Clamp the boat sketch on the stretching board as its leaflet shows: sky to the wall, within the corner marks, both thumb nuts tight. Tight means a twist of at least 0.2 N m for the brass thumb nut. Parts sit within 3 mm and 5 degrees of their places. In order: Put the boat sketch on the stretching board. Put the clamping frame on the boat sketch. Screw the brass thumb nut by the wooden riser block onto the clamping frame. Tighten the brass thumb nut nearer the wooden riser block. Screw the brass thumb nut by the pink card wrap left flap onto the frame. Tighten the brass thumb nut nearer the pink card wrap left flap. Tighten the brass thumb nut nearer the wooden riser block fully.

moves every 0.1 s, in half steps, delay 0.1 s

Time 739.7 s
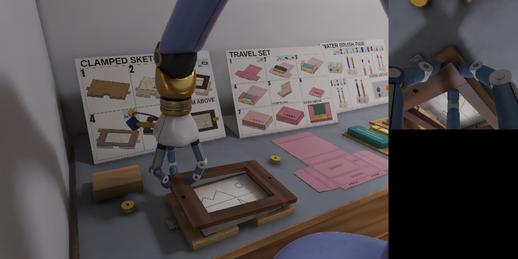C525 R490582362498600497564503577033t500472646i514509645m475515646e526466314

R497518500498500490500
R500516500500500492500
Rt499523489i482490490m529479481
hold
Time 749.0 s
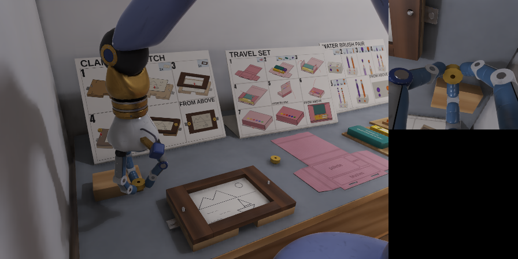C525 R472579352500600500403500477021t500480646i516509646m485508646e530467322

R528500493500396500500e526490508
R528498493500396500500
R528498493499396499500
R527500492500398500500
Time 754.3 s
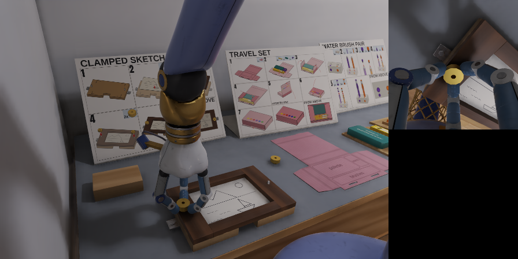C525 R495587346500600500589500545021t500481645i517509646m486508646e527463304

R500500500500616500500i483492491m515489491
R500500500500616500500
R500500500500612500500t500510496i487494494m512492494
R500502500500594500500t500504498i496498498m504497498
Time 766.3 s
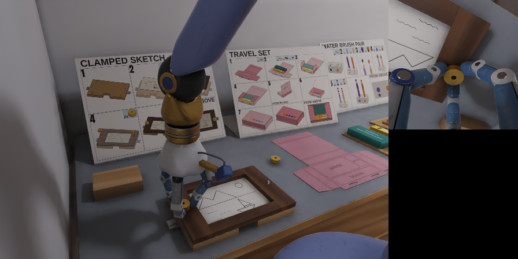C525 R494588347500600500403500475021t500482646i517509646m485509646e538462319

R499498499501616501500
R499498499499616501500
R499498499499616501500
R500498500500616500500
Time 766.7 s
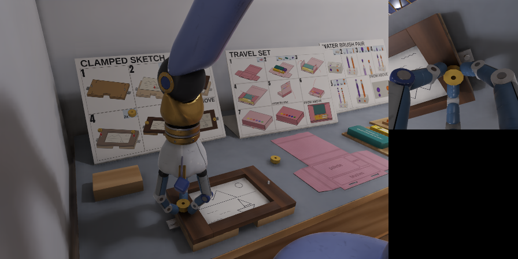C525 R495588347500600500417500555021t500482646i516509646m485509646e535462315

R499498499500616500500
R499498499500616500500e482502472
R499498501501616501500
R499498501501616501500
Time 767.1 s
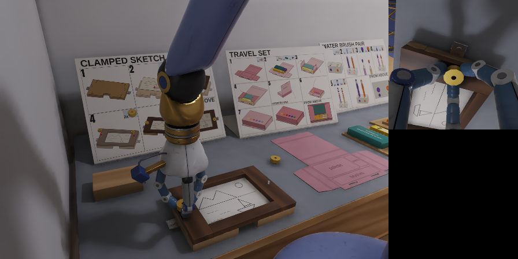C525 R494588346500600500485500599021t500482646i516510646m484509646e531462310

R499498501501616501500
R499498501500616500500
R499498501500616500500
R499498501500616500500
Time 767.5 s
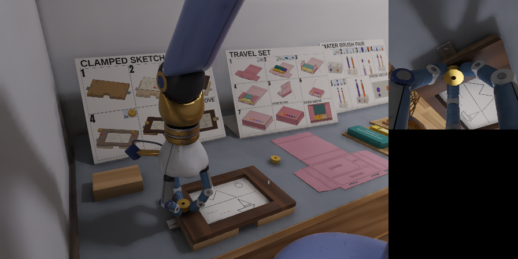C525 R494588346500600500564500577021t500482646i516510646m484509646e527463306

R500496500501616501500
R500496500501616501500
R501498501500616500500
R501498501500616500500
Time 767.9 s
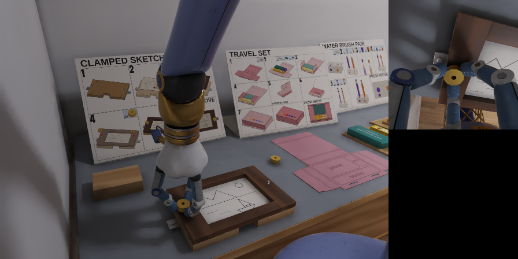C525 R494588346500600500600500504021t500482646i516510646m484509646e524465300

R500496500500616500500
R500496500500612500500t500510496i488493494m513492493
R500498500500592500500t500504499i496498498m505497498e476514470
R500496500501566501500t500499500i500501500m499500500
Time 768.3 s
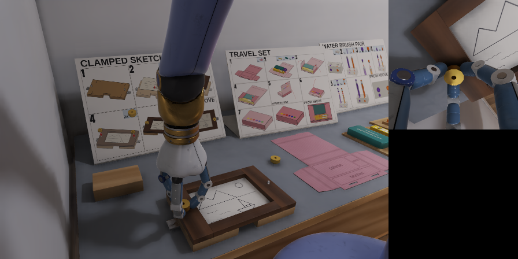C525 R494588346500600500572500430021t500482646i517510646m484509646e518467295

R501498501500536500500i500501500
R503498500500514500500t500498499i501501499m498500499
Rt500498499i501501499m498501499
Rt500496500i503502500m497502500
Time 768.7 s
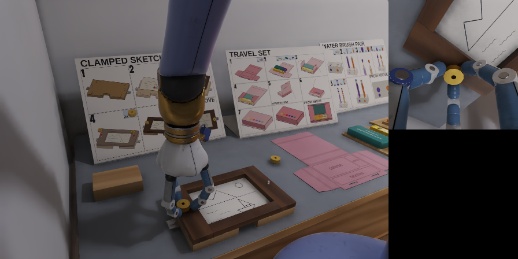C525 R494587346500600500553500415026t500480646i518511646m482510646e516469292

R500500500i502501500
Rt500497500m497501500
R500500500500474500500t500498500i501500500m498501500
R500500500500432500500i501501501
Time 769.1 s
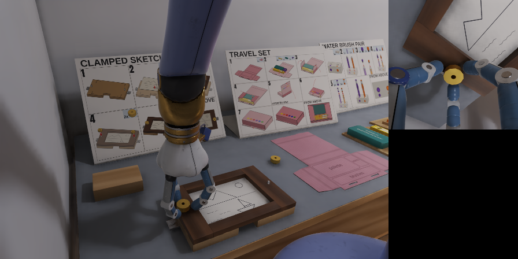C525 R494587346500600500555500416032t500476646i520512646m479512646e516469292

R500500500501400499500i501501501
R500500500501388499500
R500500500500388500500i501500500
R501498501499388499500
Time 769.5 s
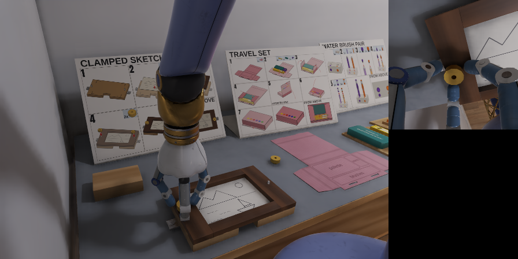C525 R494588346500600500596500472034t500475646i521513647m478513646e520466296

R501498501500388500500
R500500500500388500500
R500500500500388500500
R500500500500388500500
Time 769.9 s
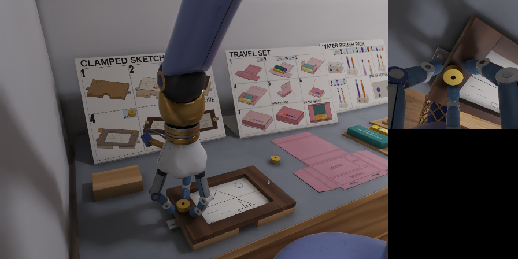C525 R494588346500600500586500550035t500475646i522513647m478513646e525464302

R500498500500388500500
R500498500500388500500
R500500500500388500500
R501500501500388500500
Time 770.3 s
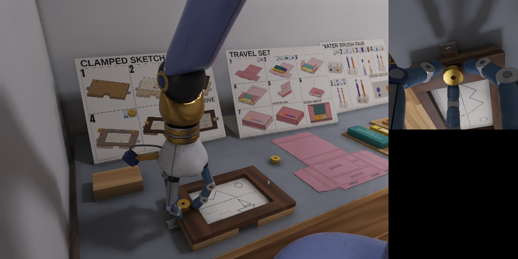C525 R494587346500600500523500597035t500475646i522513647m478513646e529463307

R500500500501388499500
R500500500501388499500
R500500500500388500500
R500500500499388499500
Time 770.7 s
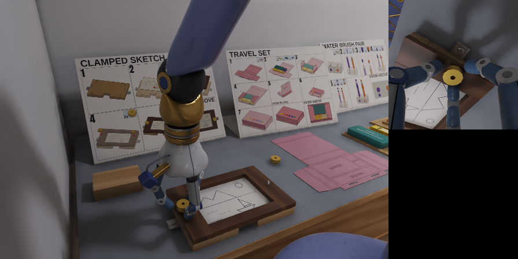C525 R494588346500600501445499584035t500475646i522513647m478513646e532462311

R500500500499388499500
R500500500500388500500
R501500501500388500500e510500515
R500500500501388499500
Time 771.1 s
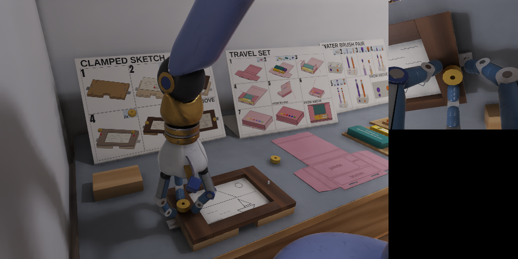C525 R494588347500600500402500518035t500475646i522513647m478513646e536462316

R499500499501388499500
R500500500500388500500
R501500501500388500500
R501500501500388500500
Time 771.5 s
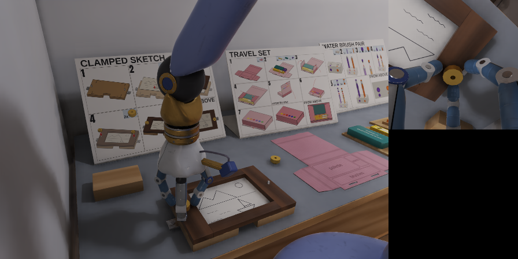C525 R494588346500600500419500441035t500475646i522513646m478513646e538462320

R500500500500388500500
R500500500500388500500
R500500500501390501500t500504500i496498500m504498500
R500500500501388501500
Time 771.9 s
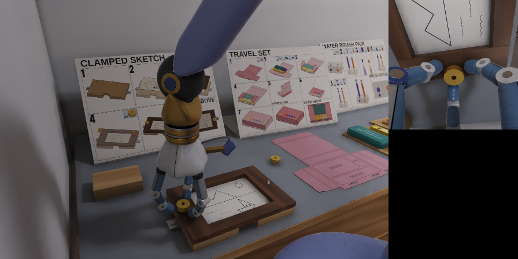C525 R494588347500600500488500401034t500475646i522513646m478513646e542463324

R500500500500388500500t500504500i496498500m504498500
R500500500500388500500t500504500i496497500m504498500
R500500500500412500500t500504500i499499500m504498500
R501500501500456500500t500504500i501499500m504497500
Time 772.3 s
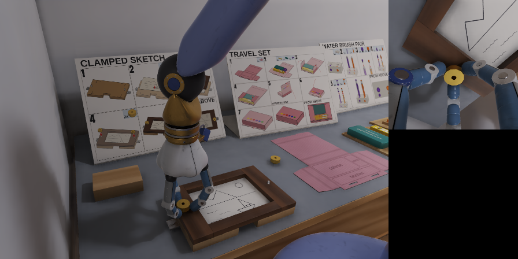C525 R494588347500600500562500422024t500480646i517511647m483510647e546465330

R500500500500514500500t500502499i496497498m504498498
R500500500500568500500t500507496i489493494m511494494
R500500500500604500500t500512494i482490491m517490490
R500500500500616500500t500513494i482491491m517490490
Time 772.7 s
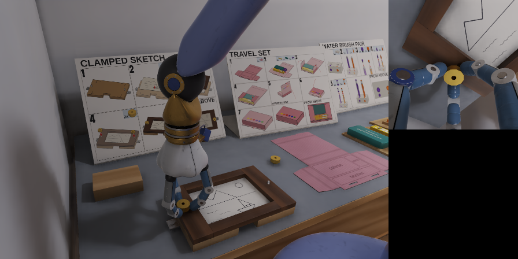C525 R494588347500600500545500411022t500482646i517509646m484510646e546465330

R500498500500616500500
R500498500500616500500i482492491
R500498500500618500500e479494470
R500498500500616500500m516489491
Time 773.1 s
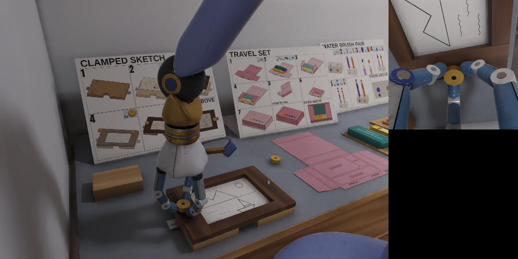C525 R494588347500600500464500407021t500482646i517509646m485510646e542463325

R500498500499616501500
R500498500499616501500
R500498500500616500500
R499498499500616500500
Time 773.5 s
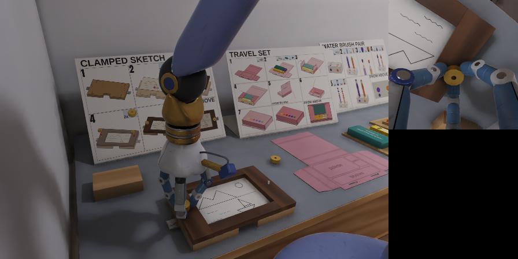C525 R494588347500600500406500465021t500482646i517509646m485509646e538462319

R499498499500616500500i482493491
R500498500499616501500
R500498500499616501500
R500498500500616500500
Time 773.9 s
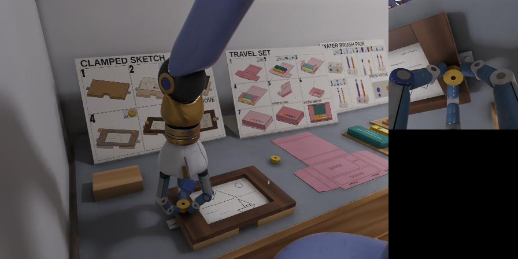C525 R494588346500600500411500546021t500482646i516509646m484509646e535462315

R499498501500616500500
R499498501500616500500
R500498500499616501500
R500498500499616501500
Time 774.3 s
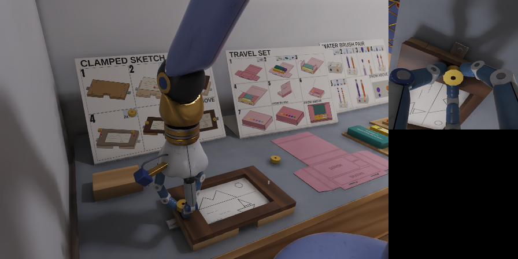C525 R494588346500600500475500597021t500482646i516510646m484509646e532462311

R500498500500616500500
R500496500500616500500
R500496500500616500500
R500498500501616501500e476506470
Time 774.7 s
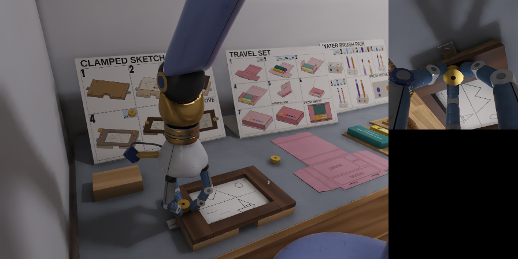C525 R494588346500600500555500583021t500482646i516510646m484509646e528463307

R500496500501616501500
R500496500500616500500
R500496500500614500500
R500496500500614500500
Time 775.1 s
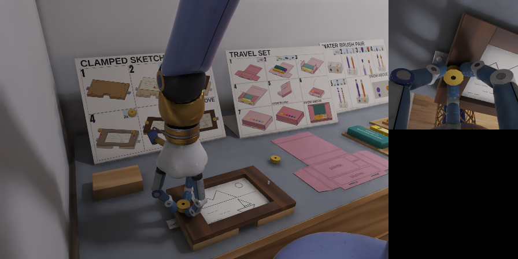C525 R494588346500600500599500515021t500482646i516510646m484509646e523465301

R501496499500616500500
R501496499500616500500
R501496499500604500500t500506497i491496496m509495495
R501496499500582500500t500501500i499500500m500500501
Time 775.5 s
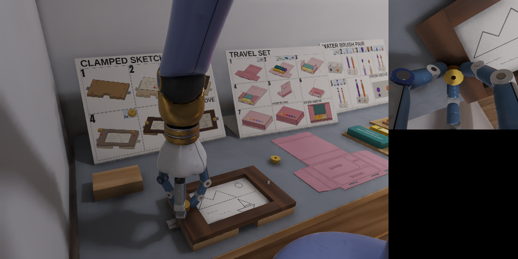C525 R494588346500600500578500437021t500482646i516510646m484509646e519467295

R500496500500552500500t500499500i500501500m499501500e482512475
R500496500500524500500t500499500i501501500m499501500
Rt500498499i501501499m498501499
Rt500498499i502502499
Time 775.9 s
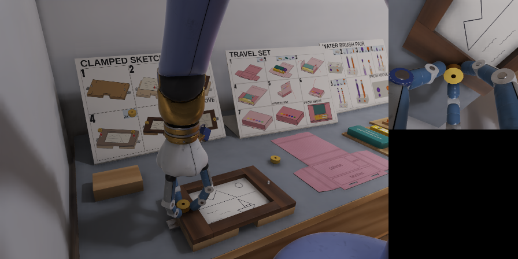C525 R494587346500600500554500416025t500480647i518511647m483510647e515469291

Rt500496500i504503500m496502500
Ri503502500
R501496501
R507478507i501500500e510492490
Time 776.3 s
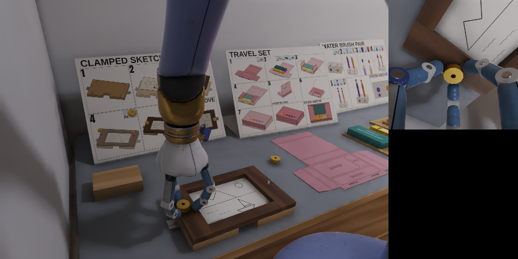C525 R494587346500600500554500416033t500476646i521513646m479512647e515469291

R517460514501496499500t500497500i503501500m497501500e514490483
R541464535500486500500t500494500i504502500m495503500e517488505
R561482557500476500500t500495500i504502500
R573496568500470500500
